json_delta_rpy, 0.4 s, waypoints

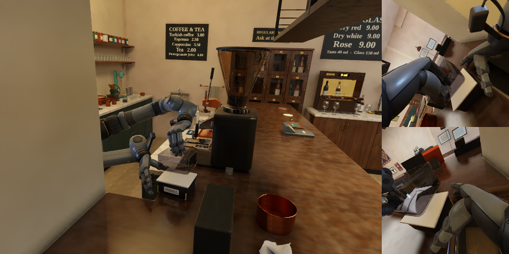R 665 266 30, 68 56 -48, 63 -78 -2, 96, tips 15 -28 115, 33 141 99, 6 135 116, -12 33 68. L 662 329 131, 49 -9 -87, -43 83 -34, 0, tips 17 -36 123, 24 -52 124, 6 -51 124, -13 -52 121. Camera 1359 -63 477, -81 52 -29, 53 85 4

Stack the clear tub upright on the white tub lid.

{"right": {"position": {"x": -0.2, "y": 0.0, "z": 0.1}, "thumb": {"thumb_x": -0.4, "thumb_y": -0.7, "thumb_z": -0.2}, "index": {"index_x": -0.4, "index_y": 1.0, "index_z": -0.7}, "middle": {"middle_x": 0.0, "middle_y": -0.4, "middle_z": -0.5}, "ring": {"ring_x": 0.2, "ring_y": 0.2, "ring_z": 0.6}}, "left": {"position": {"x": -1.2, "y": -1.7, "z": -6.3}, "rotation": {"roll": -0.2, "pitch": 0.4, "yaw": -0.8}, "thumb": {"thumb_x": 0.9, "thumb_y": -9.7, "thumb_z": -2.9}, "index": {"index_x": 0.0, "index_y": 6.0, "index_z": -2.0}, "middle": {"middle_x": 0.0, "middle_y": 4.0, "middle_z": -2.0}, "ring": {"ring_x": 0.0, "ring_y": 1.0, "ring_z": -0.1}}}
